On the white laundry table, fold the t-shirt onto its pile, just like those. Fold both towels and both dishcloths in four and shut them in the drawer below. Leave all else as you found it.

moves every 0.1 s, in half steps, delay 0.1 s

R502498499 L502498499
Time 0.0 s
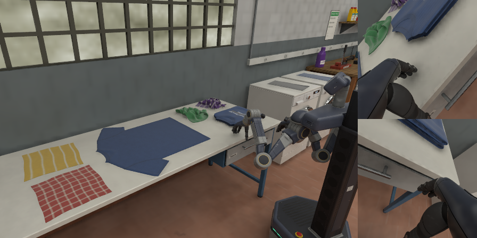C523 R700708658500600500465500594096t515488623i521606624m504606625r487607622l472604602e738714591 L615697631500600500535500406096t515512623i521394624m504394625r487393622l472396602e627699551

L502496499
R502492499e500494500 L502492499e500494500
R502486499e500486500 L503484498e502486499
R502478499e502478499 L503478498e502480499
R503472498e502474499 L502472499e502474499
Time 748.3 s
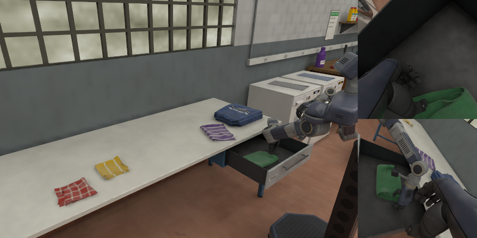C523 R727669648479598499402479494051t514514625i521580626m504580626r487580622l473582609e786683612 L679735645474594478428466440032t515476624i521429625m504430625r487429621l473427609e643665573

L503460498512492486500t500505500i500496500m500496500r500496500l500496500
L505462497512492486500m500497500
L504460495513492487500t500504500i500496500m500496500r500496500l500496500
L489460486511490491500t500505500i500496500m500495500r500496500l500495500
L475458475509486492500
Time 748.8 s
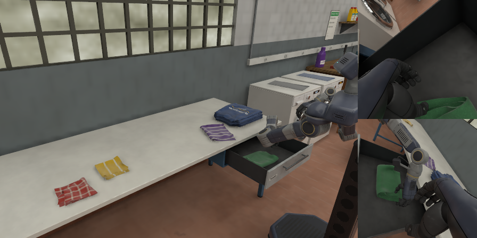C523 R727669647479598498402479494051t514514625i521580626m504580626r487580622l473582609e786683612 L681724645487599489429483431044t515482624i521423625m504424625r487423621l472421610e634667566

L470458469508484493500t501506500i500494500m500494500r500494500l500495500
L469458468508482493500t501504500i500496500m500497500r500496500
L469460468508482493500t500507500i500493500m500493500r501493500l500493500
L470458469508484493500t500503500i500497500m500497500r501497500l500497500e472510454
L470458469509484492500t500508500i500493500m500492500r500492500l500494499
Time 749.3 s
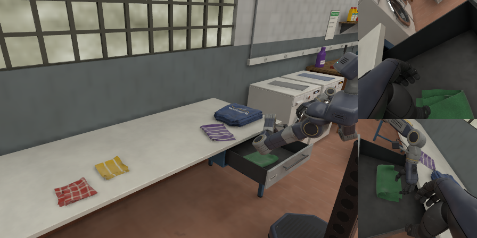C523 R727669647479598498402479494051t514514625i521580626m504580626r487580622l473582609e786683612 L673712637496600496441494420060t515491624i521416625m504416625r488415622l472412609e625672552

L471462471508484493500
L481476481
L493492492502498499500i500498500r500499500
Ll500499500
L502500499
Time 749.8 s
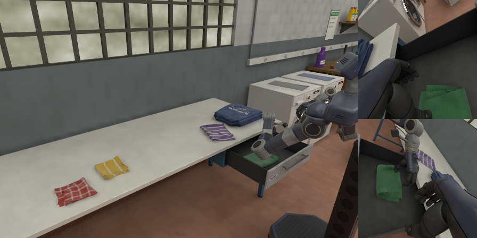C523 R727669647479598499402479494051t514514625i521580626m504580626r487580622l473582609e786683612 L668706633500600501448501414073t515497624i521410625m504409625r487409622l472408608e621675543

hold
hold
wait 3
L486508488507512503500t500499501i500501500m500501500r500501500
L471516480516524507500l501500500
L466520479520528509500l501500500
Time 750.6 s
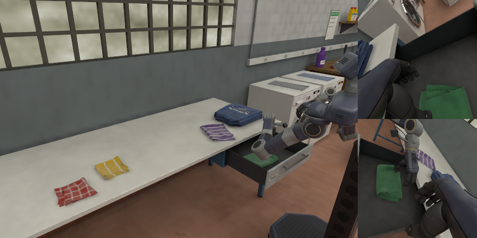C523 R727669648479598499402479494051t514514625i521580626m504580626r487580622l473582609e786683612 L667707632499600502445502417073t515497624i521409625m504409625r487409622l472408608e621675542

L468520478520530509500t500501500r500501500l500501500
L466520479519530507500t500496500i500503500m500501500
L466520479519528507500t500499500i500502500m500502500r500502500
L466520479520528509500t500497500i500503500e495504461
L466520479518530510500t500491500i500506500m500504500l500501500e495502465
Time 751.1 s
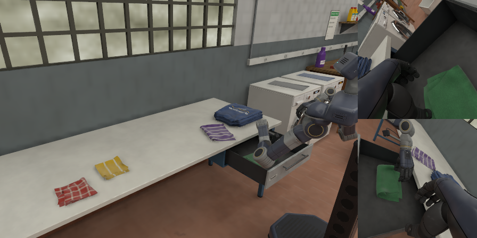C523 R727669647479598499402479494051t514514625i521580626m504580626r487580622l473582609e786683612 L657712627495597522424510436068t515495625i521412625m504411625r487410622l473410608e620680528

L464520480518530510500t500499500i500501500m500501500e500506469
L467520480519530507500t500495500i500503500m500502500r500501500l500501501e503508470
L466520479519528507500t500503500i500497500m500499500l500501501e504506472
L467522480517526508500i500498500l500501500
L475526494510518505500
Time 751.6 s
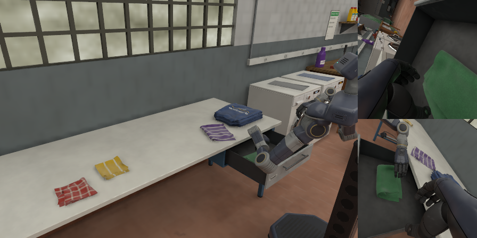C523 R727669647479598499402479494051t514514625i521580626m504580626r487580622l473582609e786683612 L648718623496591541409513461060t515490625i521416625m504414625r487412622l472410609e620681519

L485530507l500499500
L490530511l499496499
L491530512l499496499
L488530512l500499499
L488530512
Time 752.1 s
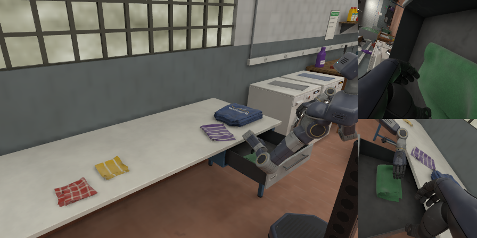C523 R727669647479598499402479494051t514514625i521580626m504580626r487580622l473582609e786683612 L643726624497589545406512469064t515492625i521413625m504413625r487412622l472410609e622682520

L488530512
L492528510l500499500
L496518505l500500501
hold
Ll500501500
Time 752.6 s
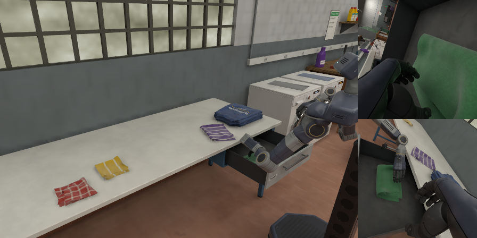C523 R727669647479598499402479494051t514514625i521580626m504580626r487580622l473582609e786683612 L640734627497589545406512469065t515493625i521413625m504413625r487412622l473410609e623683524

hold
Ll499498499
L498504501l499496499
L497508502
L497510502
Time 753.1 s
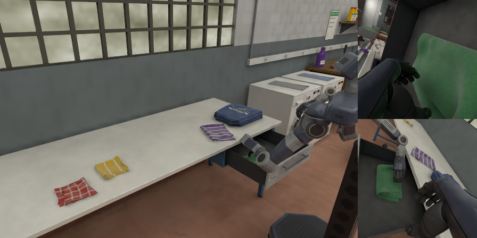C523 R727669647479598499402479494051t514514625i521580626m504580626r487580622l473582609e786683612 L640734628497589545406512469065t515493625i521413625m504413625r487412622l473414610e623683524

L498512501l500499500
L498512501
L498512501
L498512501
L497510502
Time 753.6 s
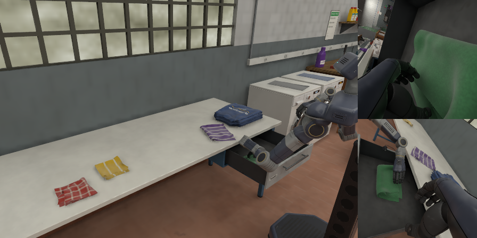C523 R727669647479598499402479494051t514514625i521580626m504580626r487580622l473582609e786683612 L639738629497589545406512469065t515493625i521413625m504413625r487412622l472411609e624683526

L497510502e497496507
L497512502e497496507
Lt500501499
hold
hold
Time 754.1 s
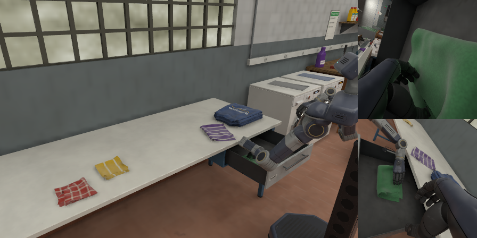C523 R727669647479598499402479494051t514514625i521580626m504580626r487580622l473582609e786683612 L639740629497589545406512469065t514492624i521412625m504413625r487412622l472411609e623683527

Lt502502500
Lt502504500i500499500m500498500r500498500l500498499
L502506499t503505501
L503506501499500503500t503506501i500498501m500498500r500497500l500498499
L504506500t503507501i501496501m500498500
L504506500t503508500i501495500m500497500r500497500l500499500
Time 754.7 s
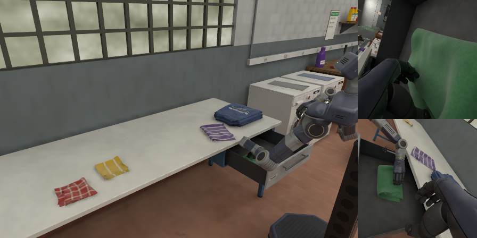C523 R727669647479598499402479494051t514514625i521580626m504580626r487580622l473582609e786683612 L639740630496589545405511469069t514495625i520412626m504411625r487410622l472409608e623683527

L506506499t503509499i501493499m500497500r500497500
L506508499t503511499i501491499m500495500r500496500l500496499
L506508499498502501500t504510499i501491500r500497500
L506506499t504511498i501491499m500496500r500496500l500495498
Li501493499
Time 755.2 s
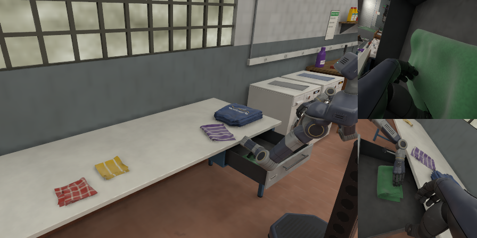C523 R727669647479598499402479494051t514514625i521580626m504580626r487580622l473582609e786683612 L641740630496589545405510470083t514502625i521404626m504405625r487405622l473406607e624683528

L503506498498500501500t504511498i501492498m500496500r500496500l500495498
L505506497t504509499i501493499
L505506497t505510498i501493499m500496500r500496500l500497498
L503506498501500502500i501495499
L504506500t505509497i501495498m500496500r500496500l499496498
